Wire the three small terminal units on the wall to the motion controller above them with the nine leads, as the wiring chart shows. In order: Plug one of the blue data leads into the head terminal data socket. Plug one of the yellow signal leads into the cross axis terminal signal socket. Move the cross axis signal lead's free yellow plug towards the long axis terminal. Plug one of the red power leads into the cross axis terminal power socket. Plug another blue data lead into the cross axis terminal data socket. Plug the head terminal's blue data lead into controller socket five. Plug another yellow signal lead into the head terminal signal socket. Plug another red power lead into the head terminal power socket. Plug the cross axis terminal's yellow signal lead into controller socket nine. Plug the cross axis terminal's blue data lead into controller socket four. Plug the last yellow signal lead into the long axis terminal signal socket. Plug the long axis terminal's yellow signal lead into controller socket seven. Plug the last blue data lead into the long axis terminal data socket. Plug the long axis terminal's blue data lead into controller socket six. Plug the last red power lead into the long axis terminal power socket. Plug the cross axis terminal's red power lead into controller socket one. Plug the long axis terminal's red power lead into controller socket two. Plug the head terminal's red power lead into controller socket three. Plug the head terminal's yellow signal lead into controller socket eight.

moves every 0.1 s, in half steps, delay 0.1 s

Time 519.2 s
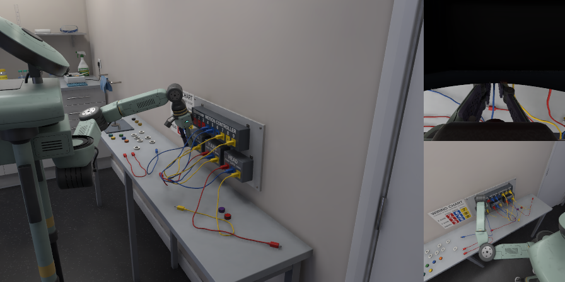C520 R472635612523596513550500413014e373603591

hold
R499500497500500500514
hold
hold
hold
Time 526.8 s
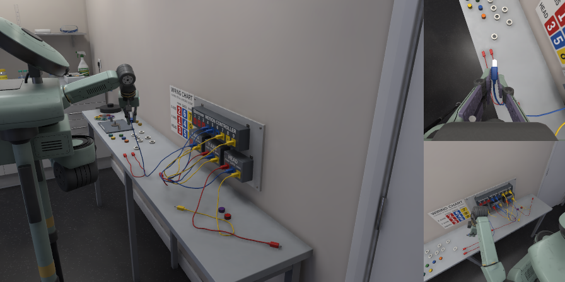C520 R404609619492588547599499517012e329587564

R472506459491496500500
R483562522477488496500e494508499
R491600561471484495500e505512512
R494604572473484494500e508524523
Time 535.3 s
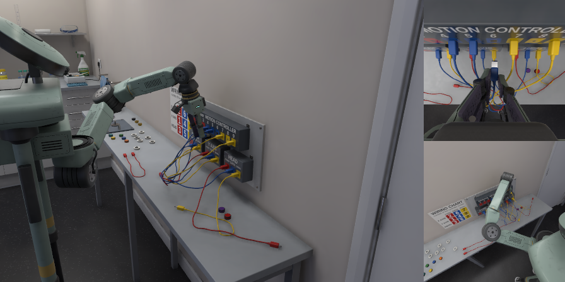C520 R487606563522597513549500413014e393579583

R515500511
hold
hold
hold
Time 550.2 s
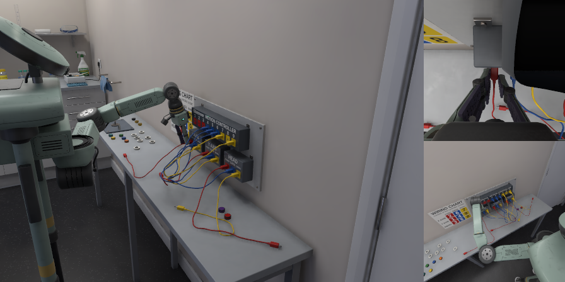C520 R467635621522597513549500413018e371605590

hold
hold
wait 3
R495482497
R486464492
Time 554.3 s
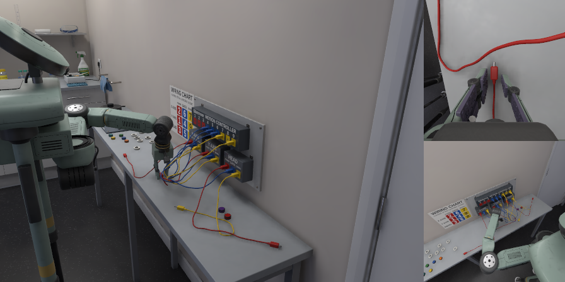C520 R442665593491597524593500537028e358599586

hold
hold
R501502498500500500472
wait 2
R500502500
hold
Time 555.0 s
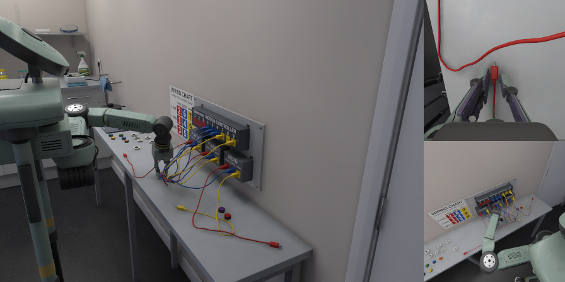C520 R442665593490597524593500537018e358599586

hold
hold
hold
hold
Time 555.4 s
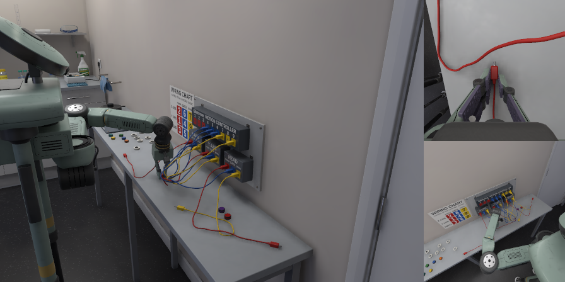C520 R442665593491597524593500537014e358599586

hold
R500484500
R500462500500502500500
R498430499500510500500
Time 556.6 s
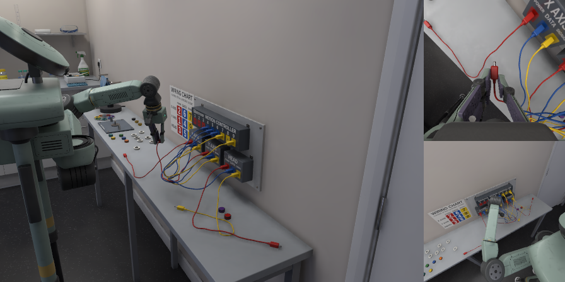C520 R441621592508596525596499471014e350589580

R521424523503576499500e510488499
R539440533500574500500e533494511
R556460543499568502500
R571492549499546502500
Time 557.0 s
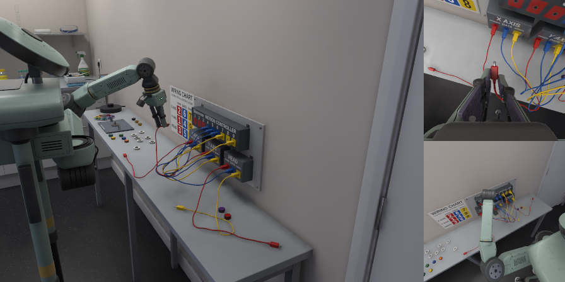C520 R446605596520596518567500426014e354588581

R573516546502522501500
R567520540502508501500
R555514533
R542508523
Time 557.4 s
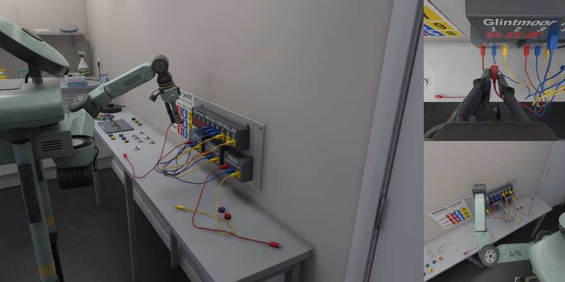C520 R460605605522597512549500413014e368589586

R526504515
R512502507
hold
hold
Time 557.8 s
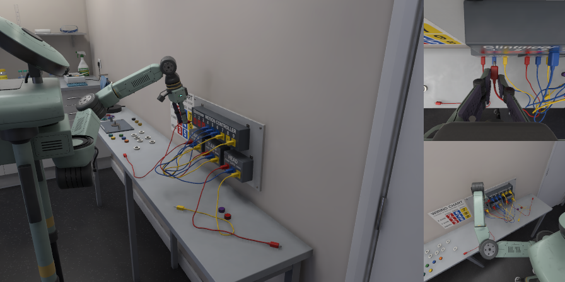C520 R466606609522597512549500413014e374589587

hold
hold
R507500504
R513502510
R516502512
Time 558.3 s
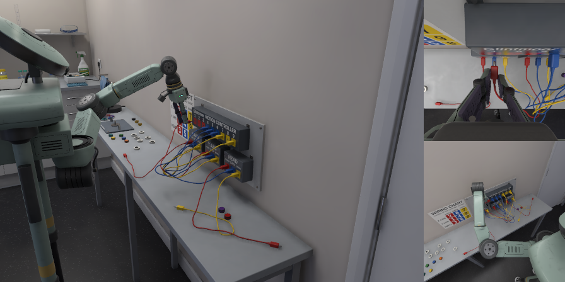C520 R467606609522597513549500413014e374589587

R516502509
R514500508501500498500
R512500507
R509500505
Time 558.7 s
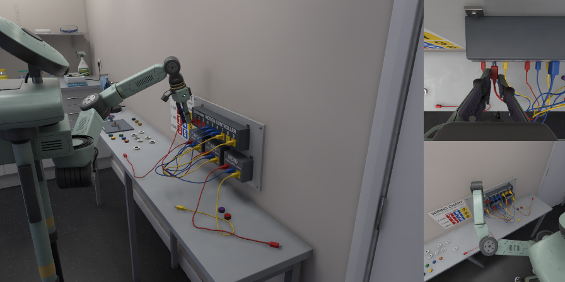C520 R470606611523597513549500413014e378589587

R507500504
hold
hold
hold
R510502506502500497500
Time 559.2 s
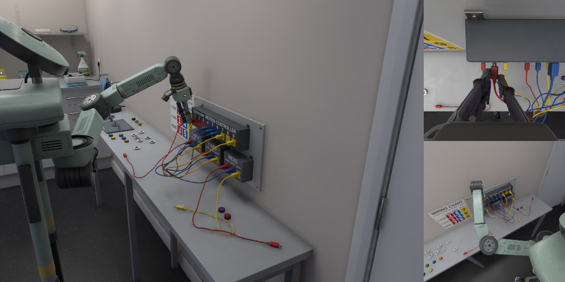C520 R470606611522597512549500413014e379589587

R516502509
R517502510503498495500
R517502510
R512502507502500497500
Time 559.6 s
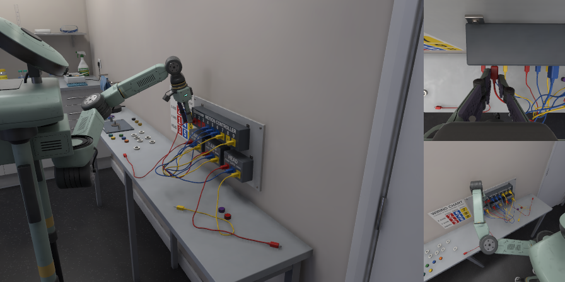C520 R472606612523596513550500413014e379589587

hold
hold
R503500502501500498500
R498500499
R497500498500500500500
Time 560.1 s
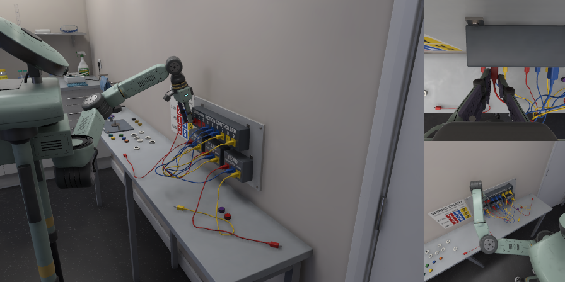C520 R472606612523597512549500413014e380589587

hold
hold
R497500498498500499514
hold
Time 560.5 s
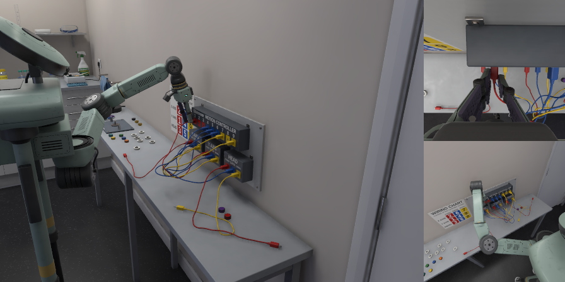C520 R472606612523597513550500413014e379589587

hold
hold
hold
hold
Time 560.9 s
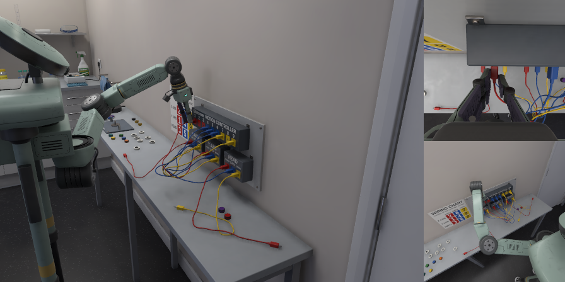C520 R471607612523596512550499413017e379589587

hold
hold
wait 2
R497484498
R490466494502500501500
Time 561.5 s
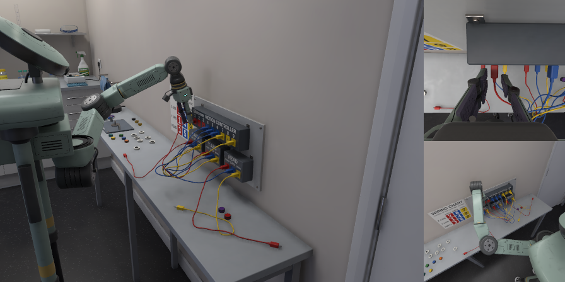C520 R471606612523597512550499413028e379589587

R467446486504498497500
R442440481504494493500
R410450493506478490500
R389472509509462489500
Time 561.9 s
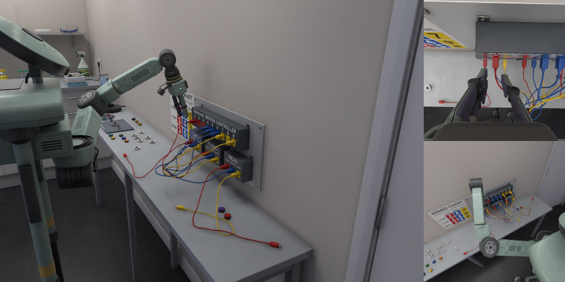C520 R465597609525596515551500414028e374585585

R377490527511448488500
R380500538510442490500
R383512549506438494500
R391524551504440497500
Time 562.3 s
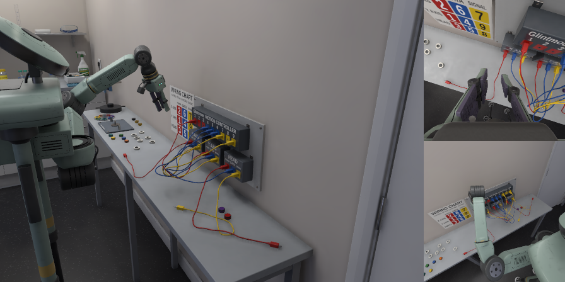C520 R441593614526592531577500436028e351586578

R394540558500440500500
R400550561496442503500
R410560562491446504500
R416568563489446503500
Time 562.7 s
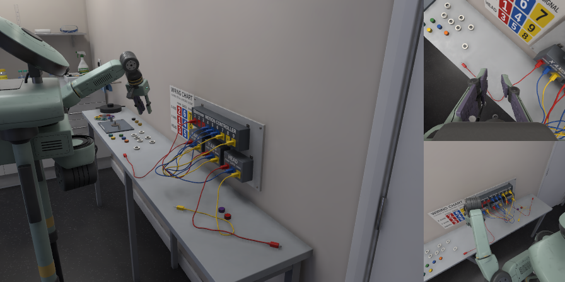C520 R419601625512591539596499473028e338588572

R415574565486446501500
R419576562486448501500
R427578557487450499500
R431582553489452499500
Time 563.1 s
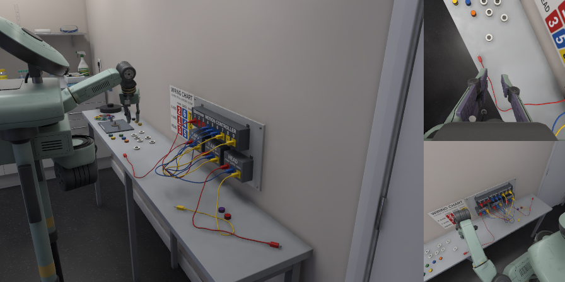C520 R402615638497595531599499511028e335592572

R444582542494460499500
R459576532497468501500
R478564520500476500500
R485556515500480500500
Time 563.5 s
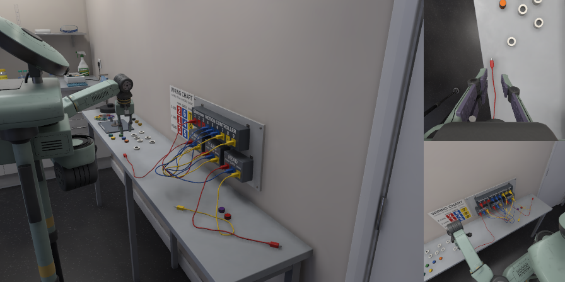C520 R390632647490597524592500539028e334599573

R489540508500486500500
R494526503500492500500
R497512501
hold
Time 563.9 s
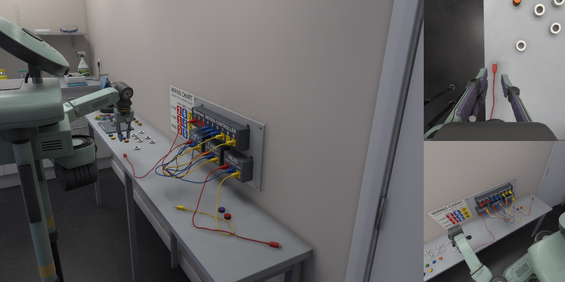C520 R388641650488597522587500549028e333603574

hold
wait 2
R501514503500504500500
R501530503500508500500
R499552502500510500500
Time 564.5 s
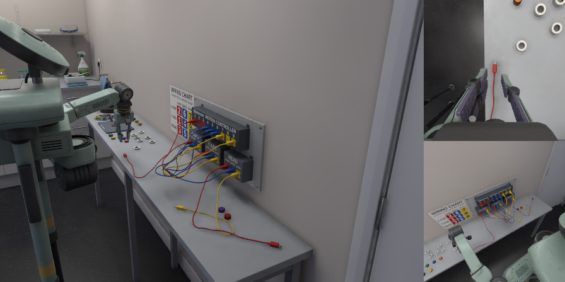C520 R388642650488597522588500548028e333603574

R499568502502510501500
R499572502
R500566500500502500500
R500554500
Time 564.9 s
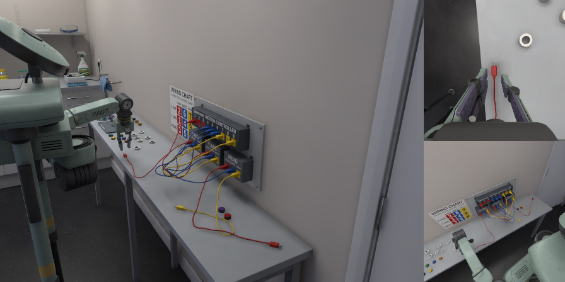C520 R387655650489597524590500543028e330610574

R500544500
R500528500
R500518500
hold
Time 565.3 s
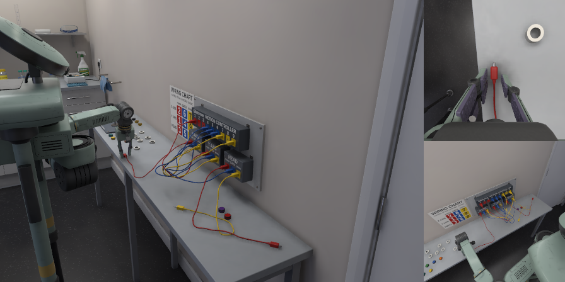C520 R387664650489597523590500543028e330614574

hold
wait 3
R500504500500500500472
hold
hold
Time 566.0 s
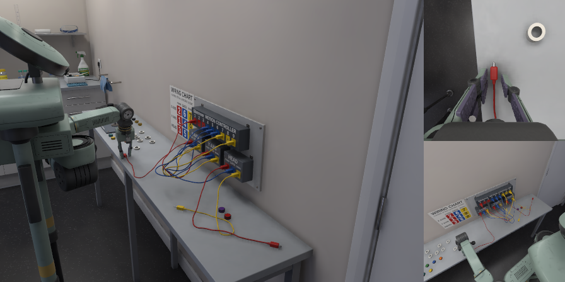C520 R388665650489597523590500543028e330614574

hold
hold
hold
hold
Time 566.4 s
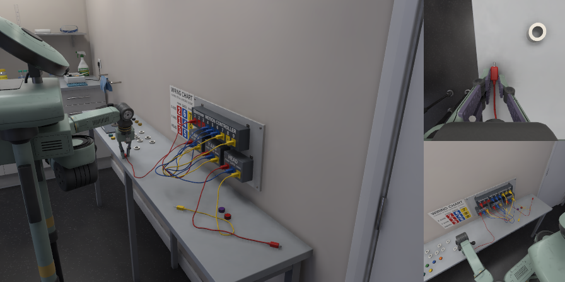C520 R387665650488597523590501543015e330614574

hold
hold
hold
R502484501
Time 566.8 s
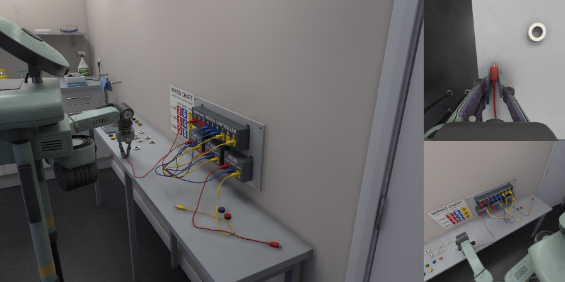C520 R387665650488597523590500543014e330614574

R503462499500502500500
R508428493500510500500
R516406484500518500500
R529388473500532500500e504452493
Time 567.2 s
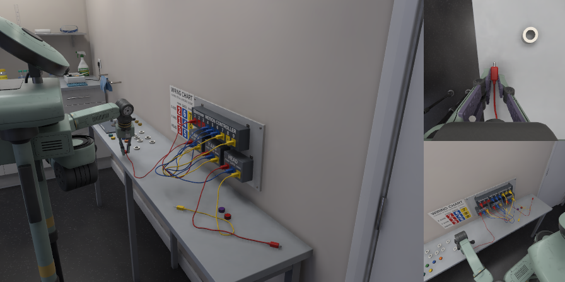C520 R388658650489597524591500540014e330611573

R539384467500542500500e507456495
R547386457500548500500
R552386451500550500500
R562396443504552500500
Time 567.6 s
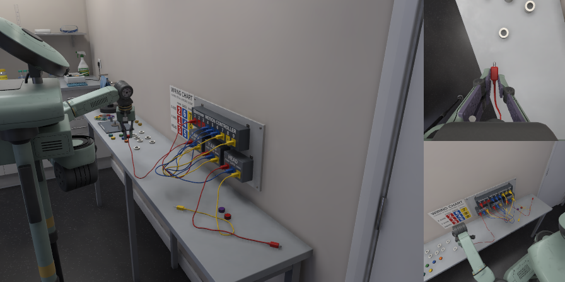C520 R396634643496596526599500514014e331601572

R567404437507552499500
R572416428508552498500
R575424423508552498500
R578432422509550496500
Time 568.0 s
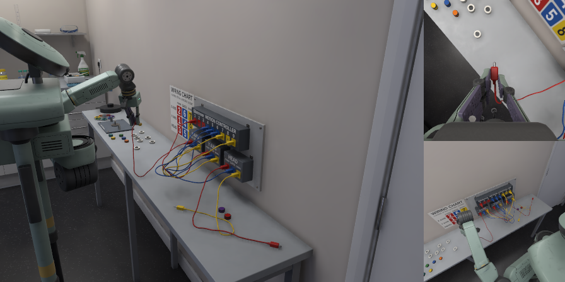C520 R409614630507595531597500478014e333593571

R581434421510550494500
R585444422507550495500
R591458423502550497500
R601480426496548503500
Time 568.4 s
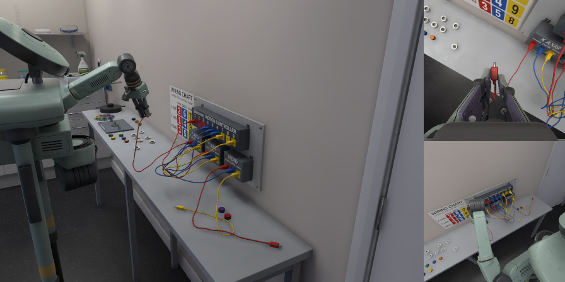C520 R425600614521592532583501444014e338589572

R605502431492546507500
R611522436490542510500
R608534450490534510500
R600536473492524509500
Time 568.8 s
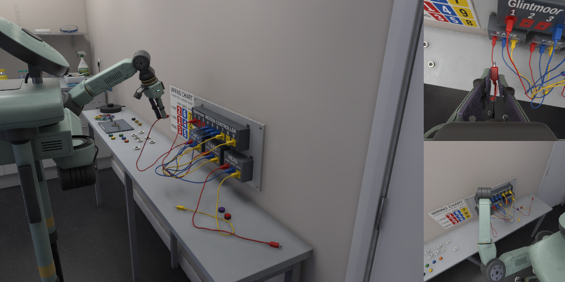C520 R447599599525595520561501420014e353586580

R590534495494516506500
R574524516498508503500
R554514526
R537506523501500498500
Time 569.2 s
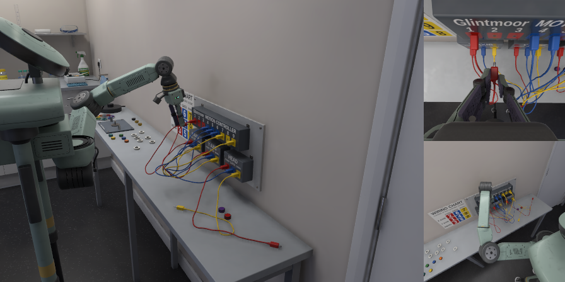C520 R466606597522597512549500413014e371586585

R525502516
R513500510
hold
hold
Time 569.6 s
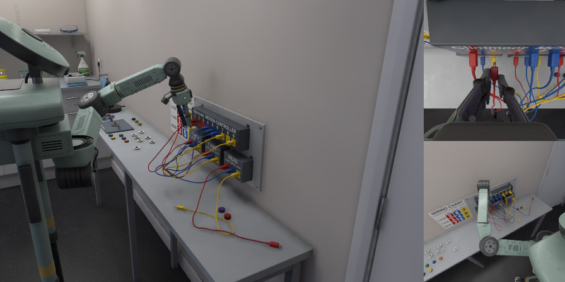C520 R472607600522597513549500413014e377586586

hold
hold
hold
R506500506
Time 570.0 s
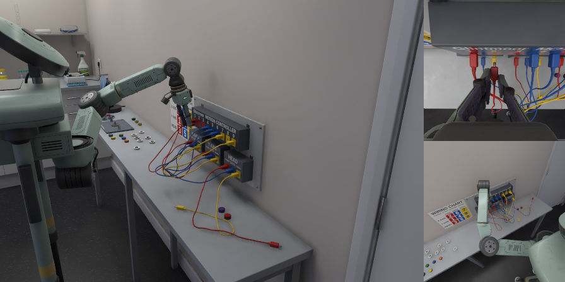C520 R472607600522597513549500413014e377586586

R512500511
R516500512
R516498509
R512498507
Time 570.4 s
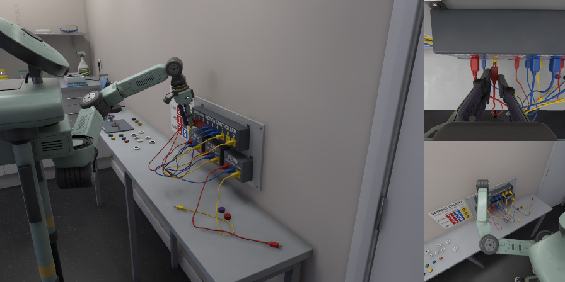C520 R474607602522597513550500413014e379586586

R510500506501498498500
R507502504
R506500506
R504500505
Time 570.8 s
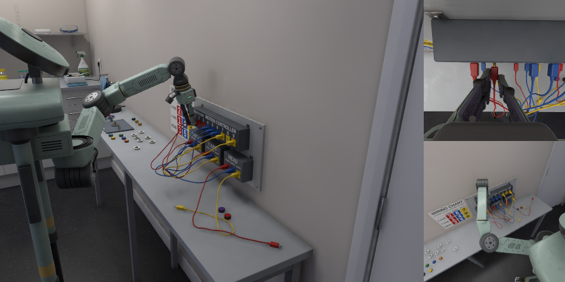C520 R476606603522597513550500413014e381586586

hold
hold
R509502508502500497500
R516502509
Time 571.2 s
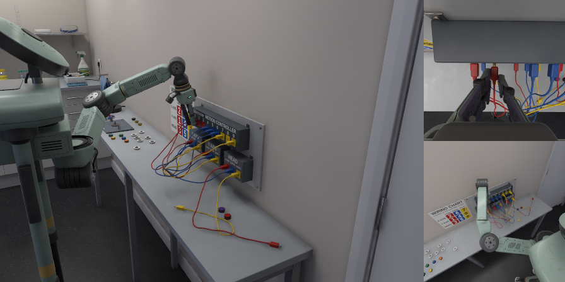C520 R476606603522597513550500413014e381586586

R516502509
R516502509503498495500
R513502510
hold
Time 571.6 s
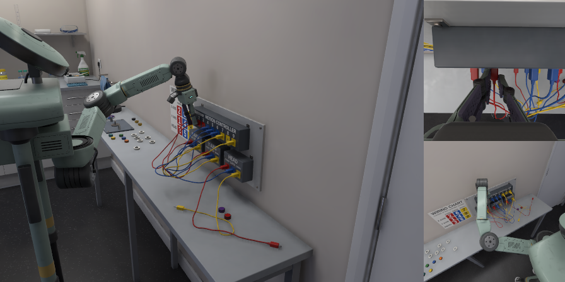C520 R477606604523596513550500413014e382586586

hold
R501500503501500498500
R498500499
R497500498
R497500498500500500500
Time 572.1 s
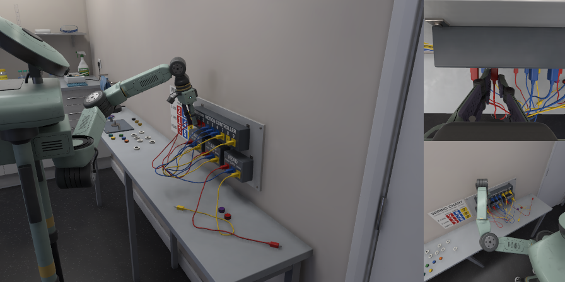C520 R477606604524596513550500413014e382586586

hold
hold
R497500498499500502514
hold
hold
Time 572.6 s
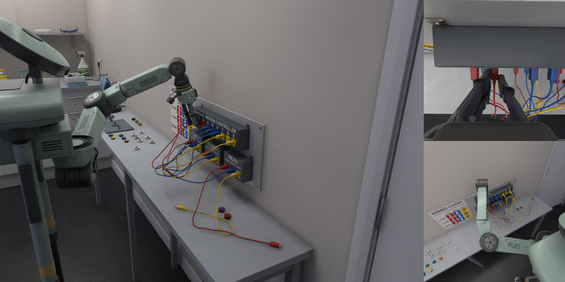C520 R477606604524596513550500413015e381586586

R500500500
hold
hold
hold
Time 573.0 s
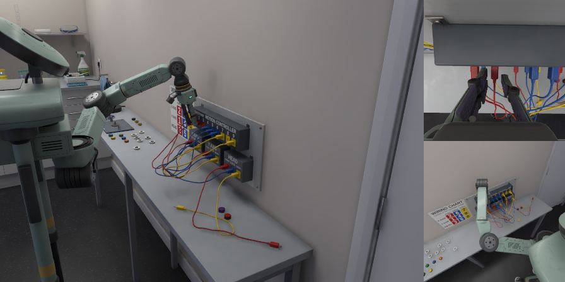C520 R477606603523596513550500413028e381586586

hold
R497482498
R488464493501500498500
R467444477503500495500
R451440456504502493500
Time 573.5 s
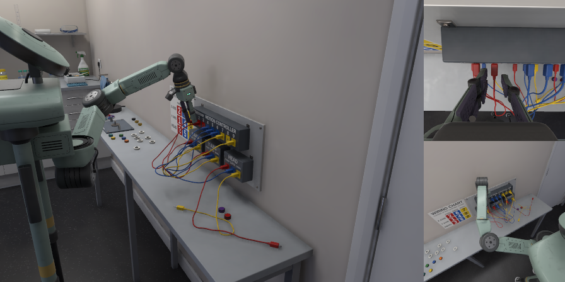C520 R475602602524596513550500413028e381584585

R450450422506508490500e436482483
R462472392507514488500
R476490374507518488500
R486498369504520489500
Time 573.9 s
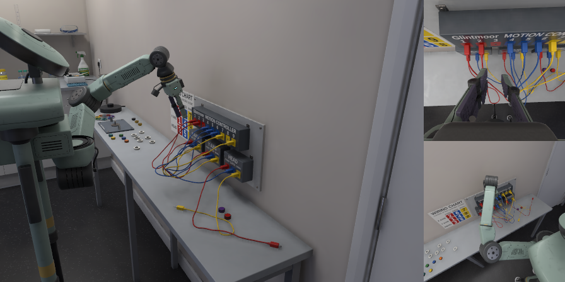C520 R466593585533593517544501410028e369581582

R498504368502520492500
R512506369499522493500e527504508
R533508372500522496500e563504515
R549512381498522499500
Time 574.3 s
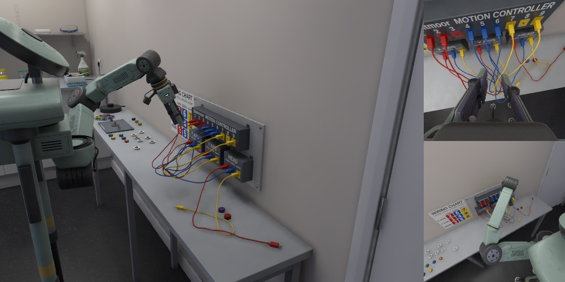C520 R467593558541590514531500405028e368582582

R564516389496522503500
R578516394497522505500e620490499
R589518403497520505500e636496491
R593520408497520505500e646510485
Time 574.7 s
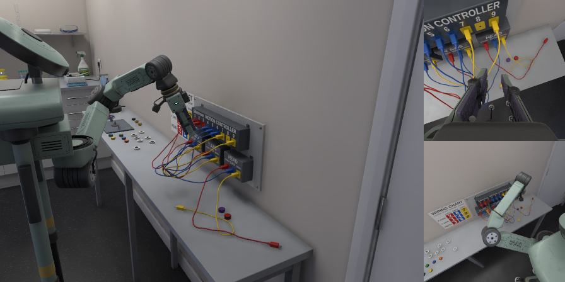C520 R480596536540591507516500401028e388579582

R592518409499520506500e637506472
R592518409499520506500
R594520406499518506500e628510448
R592520409500518504500e624520443
